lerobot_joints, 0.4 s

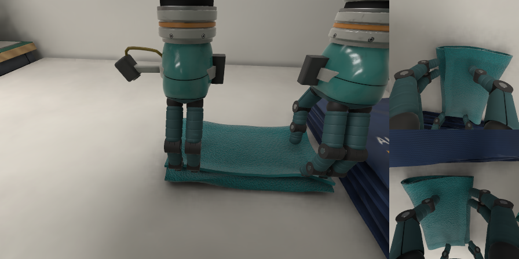R joints 79 54 -78 109 -95 80 71, 391 -140 845, -11 2 -99, -99 -1 11, 55, tips 0 -37 146, 12 35 147, -12 35 147. L joints 74 34 -67 102 78 -92 -100, 381 36 846, -11 -1 -99, 99 1 -11, 54, tips 0 36 145, 12 -35 146, -12 -35 147. Torso joints 477. Base. Head 6 40. Camera 193 9 1039, 76 8 -64, 10 -99 0
{"right_j1.pos": 78.6, "right_j2.pos": 53.6, "right_j3.pos": -77.9, "right_j4.pos": 109.2, "right_j5.pos": -94.7, "right_j6.pos": 79.6, "right_j7.pos": 71.3, "right_grip.pos": 43, "right_thumb_x.pos": 0.0, "right_thumb_y.pos": -36.5, "right_thumb_z.pos": 145.7, "right_index_x.pos": 11.5, "right_index_y.pos": 35.4, "right_index_z.pos": 146.8, "right_middle_x.pos": -11.5, "right_middle_y.pos": 34.9, "right_middle_z.pos": 146.7, "left_j1.pos": 74.0, "left_j2.pos": 34.1, "left_j3.pos": -67.1, "left_j4.pos": 101.7, "left_j5.pos": 77.6, "left_j6.pos": -92.4, "left_j7.pos": -99.7, "left_grip.pos": 43, "left_thumb_x.pos": 0.0, "left_thumb_y.pos": 36.2, "left_thumb_z.pos": 145.3, "left_index_x.pos": 11.5, "left_index_y.pos": -34.8, "left_index_z.pos": 146.1, "left_middle_x.pos": -11.5, "left_middle_y.pos": -34.9, "left_middle_z.pos": 146.7, "t1.pos": 476.9, "forward.pos": 0.0, "left.pos": 0.0, "turn_left.pos": 0.0, "pan.pos": 5.8, "tilt.pos": 40.1}

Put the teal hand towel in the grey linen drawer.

{"right_j1.pos": 77.7, "right_j2.pos": 56.0, "right_j3.pos": -78.7, "right_j4.pos": 118.7, "right_j5.pos": -101.7, "right_j6.pos": 78.2, "right_j7.pos": 79.5, "right_grip.pos": 43, "right_thumb_x.pos": 0.0, "right_thumb_y.pos": -36.9, "right_thumb_z.pos": 145.8, "right_index_x.pos": 11.5, "right_index_y.pos": 35.8, "right_index_z.pos": 146.8, "right_middle_x.pos": -11.5, "right_middle_y.pos": 35.3, "right_middle_z.pos": 146.7, "left_j1.pos": 73.3, "left_j2.pos": 35.2, "left_j3.pos": -68.7, "left_j4.pos": 110.1, "left_j5.pos": 72.2, "left_j6.pos": -92.3, "left_j7.pos": -92.5, "left_grip.pos": 43, "left_thumb_x.pos": 0.0, "left_thumb_y.pos": 36.5, "left_thumb_z.pos": 145.3, "left_index_x.pos": 11.5, "left_index_y.pos": -35.2, "left_index_z.pos": 146.2, "left_middle_x.pos": -11.5, "left_middle_y.pos": -35.3, "left_middle_z.pos": 146.8, "t1.pos": 476.9, "forward.pos": 0.0, "left.pos": 0.0, "turn_left.pos": 0.0, "pan.pos": 5.8, "tilt.pos": 40.1}
